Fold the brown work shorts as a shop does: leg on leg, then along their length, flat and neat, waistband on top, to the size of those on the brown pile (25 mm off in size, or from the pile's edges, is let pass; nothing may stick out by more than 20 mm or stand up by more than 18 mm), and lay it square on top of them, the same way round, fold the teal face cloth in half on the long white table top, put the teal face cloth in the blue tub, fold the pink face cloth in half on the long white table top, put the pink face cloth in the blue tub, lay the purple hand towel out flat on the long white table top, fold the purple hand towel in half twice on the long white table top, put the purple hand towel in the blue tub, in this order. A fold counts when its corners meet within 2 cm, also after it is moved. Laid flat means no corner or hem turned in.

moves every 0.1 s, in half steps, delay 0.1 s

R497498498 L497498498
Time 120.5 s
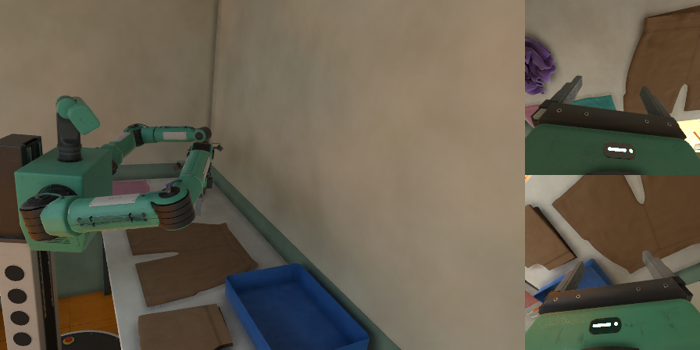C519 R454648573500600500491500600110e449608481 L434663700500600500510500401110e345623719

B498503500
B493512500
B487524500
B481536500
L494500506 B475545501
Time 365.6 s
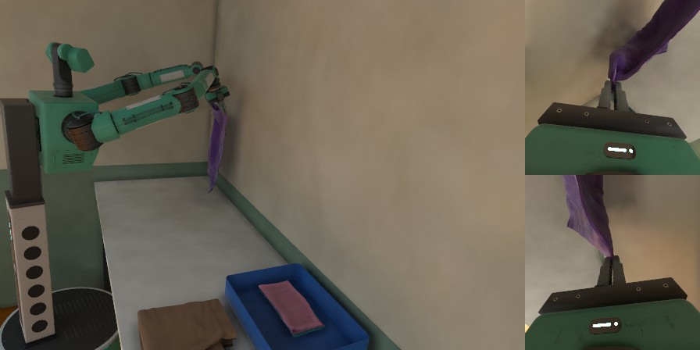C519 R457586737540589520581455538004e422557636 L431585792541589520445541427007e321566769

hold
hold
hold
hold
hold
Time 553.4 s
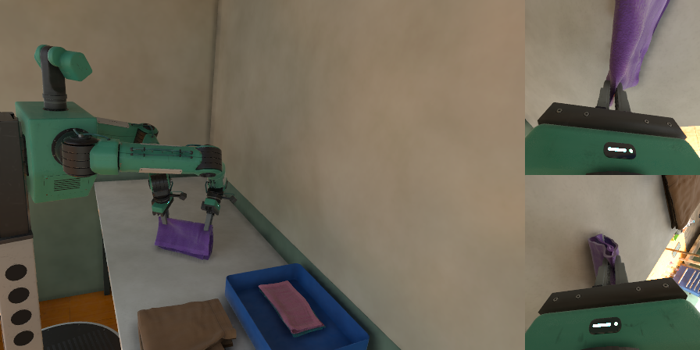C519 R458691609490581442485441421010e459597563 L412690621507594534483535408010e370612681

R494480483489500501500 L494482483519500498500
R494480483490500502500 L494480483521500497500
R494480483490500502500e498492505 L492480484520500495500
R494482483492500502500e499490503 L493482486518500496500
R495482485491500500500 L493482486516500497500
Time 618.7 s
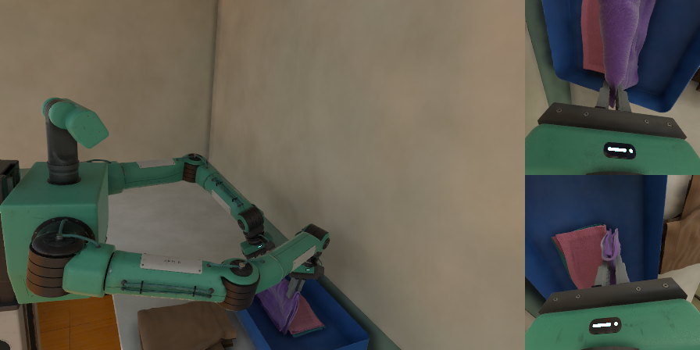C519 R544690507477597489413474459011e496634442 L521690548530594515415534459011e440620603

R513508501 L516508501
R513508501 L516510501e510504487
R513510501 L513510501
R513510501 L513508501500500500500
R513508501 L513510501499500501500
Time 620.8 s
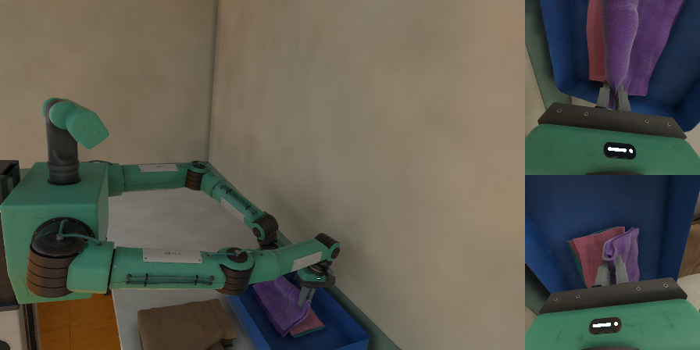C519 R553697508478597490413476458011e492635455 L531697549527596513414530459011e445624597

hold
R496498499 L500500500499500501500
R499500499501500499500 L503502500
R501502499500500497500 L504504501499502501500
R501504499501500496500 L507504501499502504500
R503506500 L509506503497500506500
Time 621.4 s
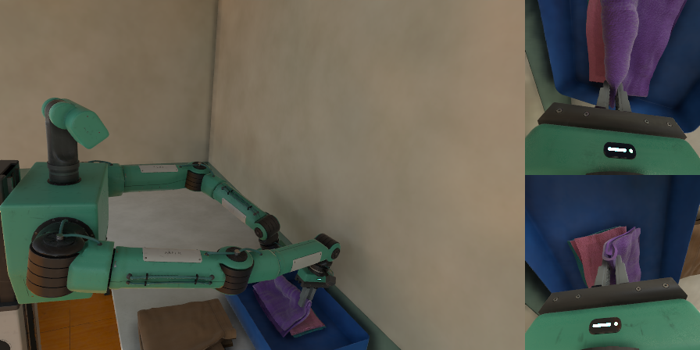C519 R554698508480597490412477458011e492635455 L532698550524596511413527459011e445625596

R506506500501500496500 L509506503497500506500
R504506501501500496500 L507508504497500506500
R503506500501500496500 L507508504497500506500
R501508501501500496500 L509508503496500504500
R501508501501500496500 L509506503496500504500
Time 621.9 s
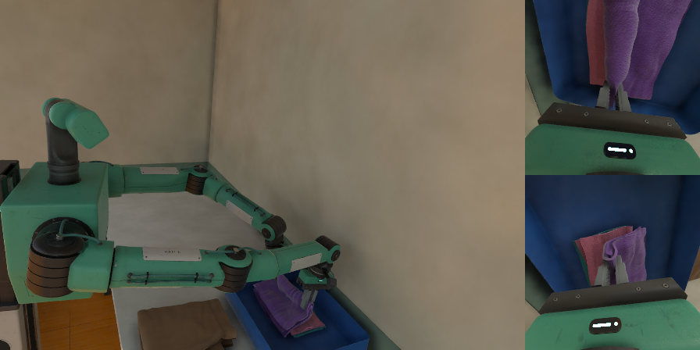C519 R557701509483598491412480458011e491636459 L535701551519598508412520458011e447628593

R503506500501500496500 L507506504497500506500
R501506499503500494500 L507508504497500506500
R500506500 L506508503497500506500
R501508499503502497500 L506508500497502509500
R501506501503502494500 L506508503496500510500
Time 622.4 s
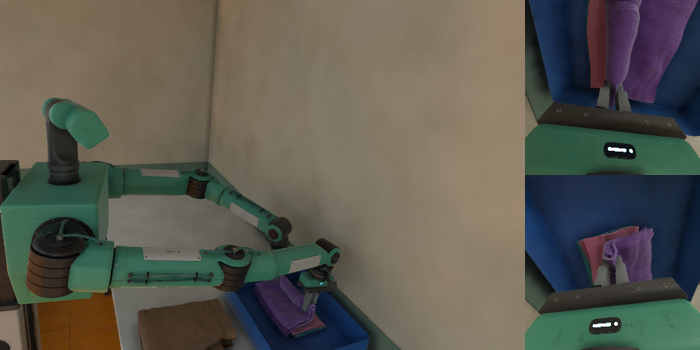C519 R559703510485599493411484458011e490636461 L537703552512599505410513458011e449631589

R500508500503500494500 L507510504496500510500
R501508499503500494500 L507508501496500510500
R500508500 L506508503497500509500
R500508500501500496500 L503508503496500507500
R499508501503500494500 L503510503494500509500
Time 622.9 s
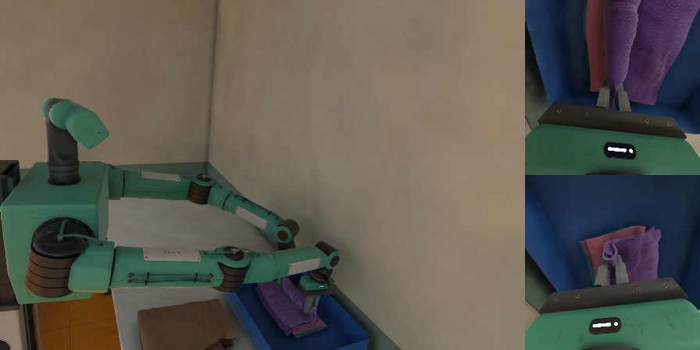C519 R560706511489599495410488458011e489638462 L540707553504600502410504457011e451634583

R499508499503500494500 L506508503496500510500
R499508496 L506508500497500509500
R499506499503500497500 L501506501497500506500
R497502500 L497504503
L497500500499500501500
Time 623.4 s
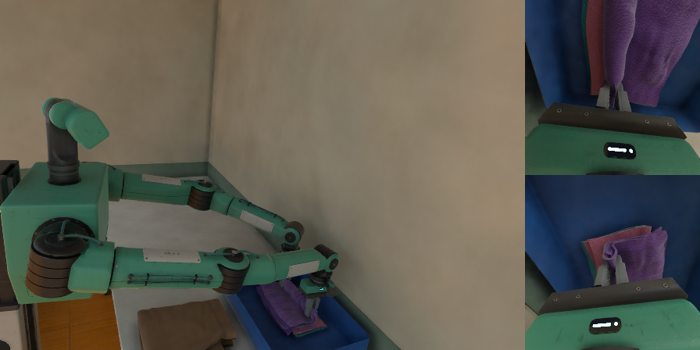C519 R562709511492600496410491457011e489639461 L541709554497600498410497457011e453636577

hold
R493498496
hold
hold
R494494497 L496496499
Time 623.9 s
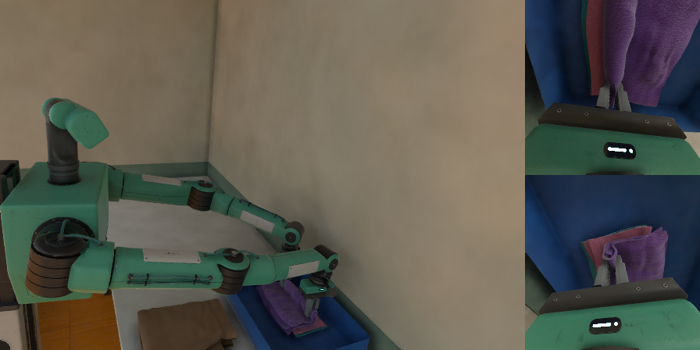C519 R562709511492600496410491457011e489639460 L541709554497600498410496457011e454636577

R493492496 L494492500501500499500
R491488494 L493488499503500497500
R491484494 L491484497501500496500
R491482494500500500500 L491482497503500494500e496486513
R489482495499498501500 L493482499503500494500
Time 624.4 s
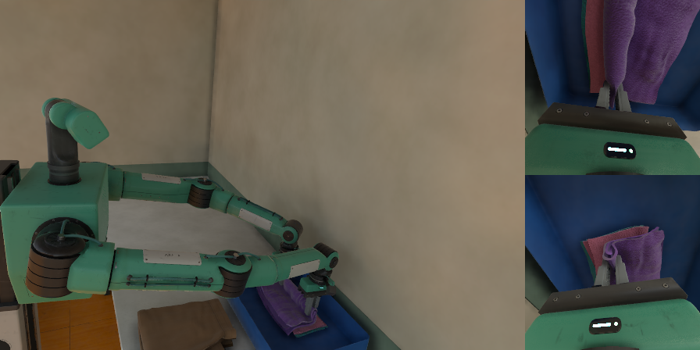C519 R561706511492600496410491457011e491638456 L540706553500600500410500457011e452634581

R489480495 L491480497503500494500
R490480493 L489482497503500494500
R490482496 L490482496503500494500
R490482496500500503500 L490482496503500494500
R489482495 L490484496503500494500
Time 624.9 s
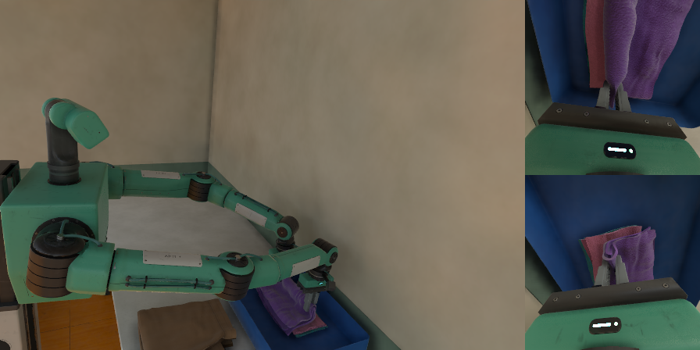C519 R559702510491599495410490457011e493637453 L538702553506600503410507457011e450630586

R487484496 L489484497503500494500
R489484495 L489484495504500493500
R489482495499500501500 L490484493504500493500
R489482495 L489482495503500494500
R489484495 L489482497503500494500
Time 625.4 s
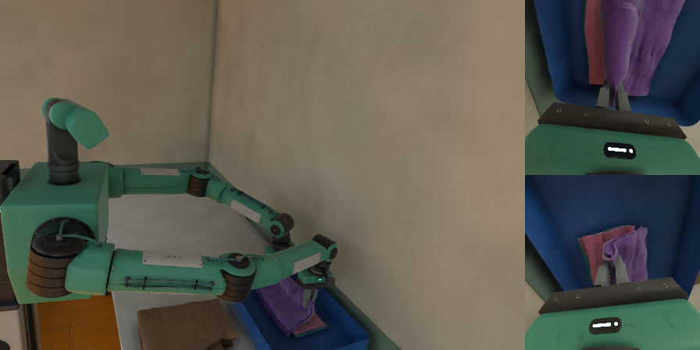C519 R557698509490599495411488457011e494635449 L536698551512599506410513457011e448627591

R489482495 L490482496503500494500
R490480496 L490480493503500494500
R491478494 L491478494503500494500e499486504
R491480494 L491480497503500494500e500486503
R494484494 L494486497503500494500
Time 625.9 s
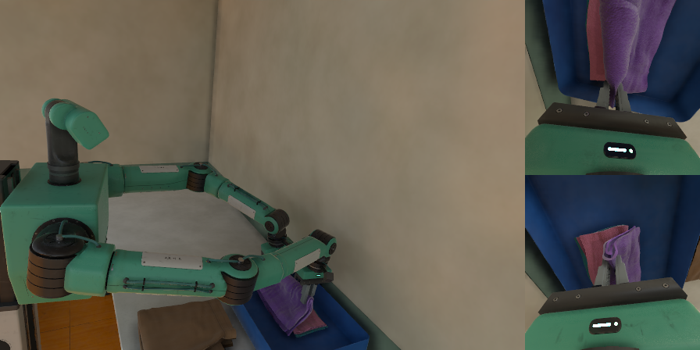C519 R555693508490599495411488457011e496634444 L534693550517598508411519458011e447623594

R499490496 L500490497
R507496498503500497500 L508494500
R514498503503500494500 L516496501
R516500501 L516500501
R511502503501500496500 L514502503
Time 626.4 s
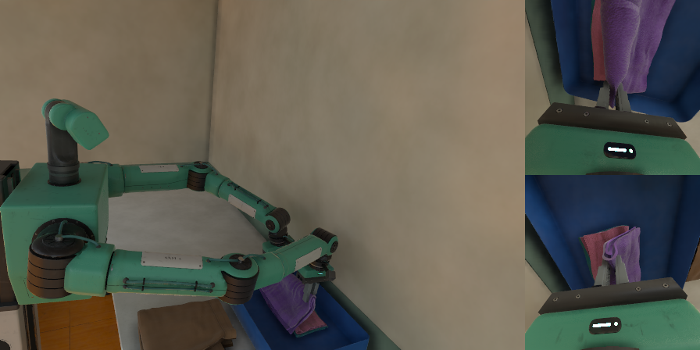C519 R558692508492600496410491457011e495633446 L537692550518598509411520458011e448623592

R509506503503500494500 L511506503500500500500
R507510501 L507510501
R506512500501500496500 L507514501499500501500
R506514503 L509516503
R506514503501500496500 L507516504499500501500
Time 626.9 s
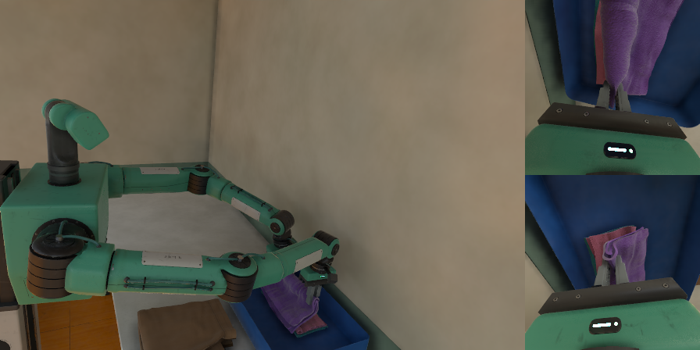C519 R561695509495600497410494457011e495634447 L540696551516598508411518458011e449625589

R504512501501500496500 L506512503499500504500
R504512501503500494500 L506512503499500504500
R503512500 L506512503499500504500
R503514500503500497500 L504514504497500503500
R503514503503500494500 L504512501497500503500
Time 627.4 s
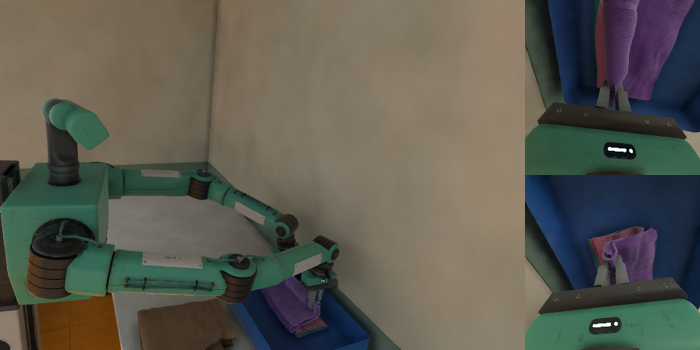C519 R563700510498600499410498456011e494636449 L542700553512599506411513457011e451630585

R503512503 L506512503499500504500
R501512501501500496500 L506512503499500504500
R501512501503500497500 L504514504499500504500
R501512501503500497500 L506514503497500506500
R501512501501500496500 L506512503497500506500
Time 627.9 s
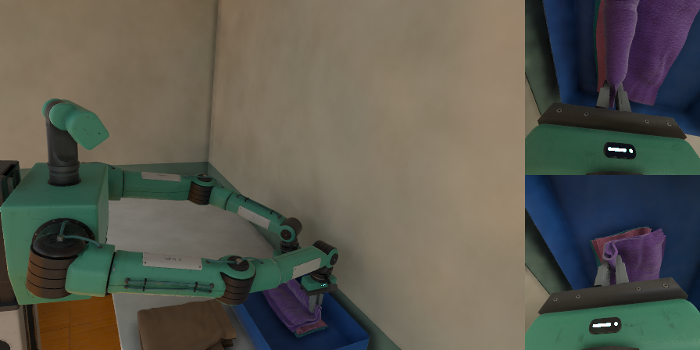C519 R565704511501600500410501456011e493638450 L544705554507600504410508457011e453633580

R503512500501500496500 L503512503497500506500
R503510500501500496500 L503512503497500506500
R500510500 L503510503497500506500
R500508500 L503506500
R499504499501500499500 L500504500499500501500
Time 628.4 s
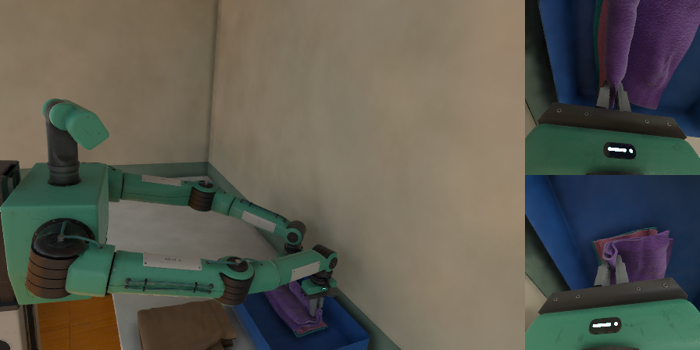C519 R566708511503600501410503457011e493640452 L546708554502600501410502457011e455636573

R497500500
hold
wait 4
R496498499
L496496501
hold
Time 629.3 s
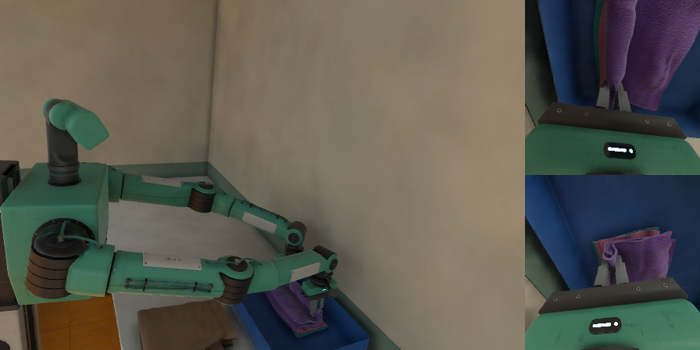C519 R566708512503600501410503457011e492640452 L546708554502600501410502457011e455636573

hold
L496498499
hold
R497496500501500499520 L497498500500500500519
R500496500 L499496499
R500496500501500496540 L499496499501500499540
R497494500501502496500 L499496499
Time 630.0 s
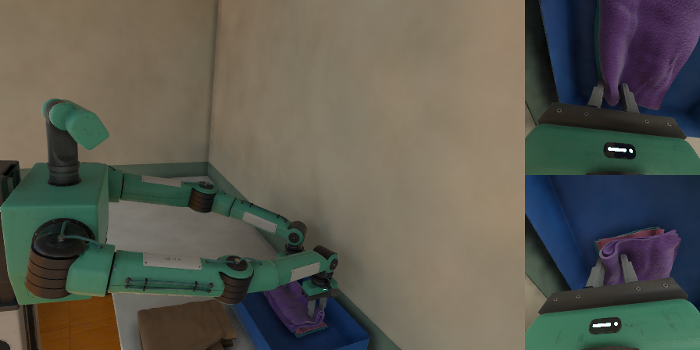C519 R567708512504600502410505457052e492640452 L546708554502600501410502457051e455636573

R497494497 L499494501501500499500
R497494500501500499500
R497494500 L499494501500500497500
R497494500501500499500 L499494501
R497494500 L497492500501500499500e504494487
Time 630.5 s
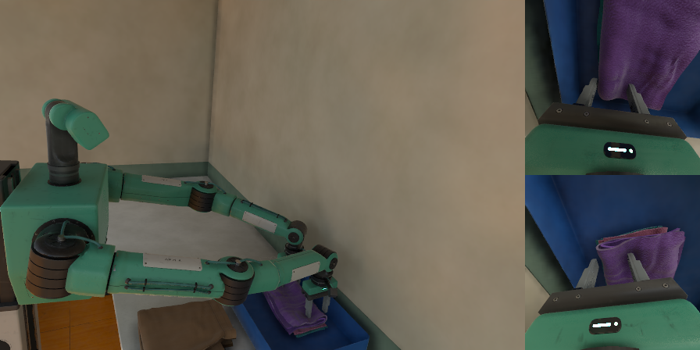C519 R567707512506600503410506457056e493640451 L547707555504600502410504457056e455636573

R497494497500500497500 L497494497501500499500
L499494499
hold
hold
hold
R496492499 L496492499
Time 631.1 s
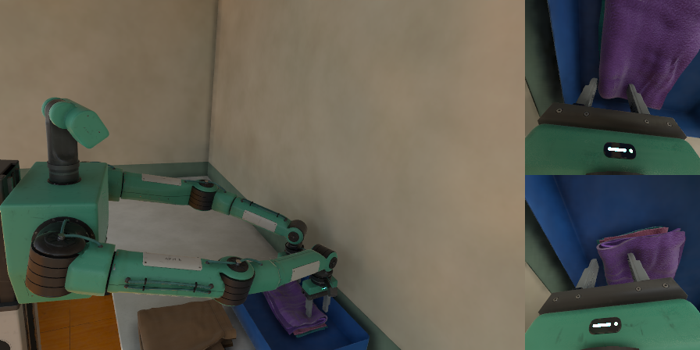C519 R568707512507600503410507457056e493639450 L547707555504600502410505457056e455634573

R496488499 L497488500
R496482499501500499500 L497484500500500497500
R496480499 L497480500
R497476497501500499500 L496476501503500497500
R496474499 L496476501
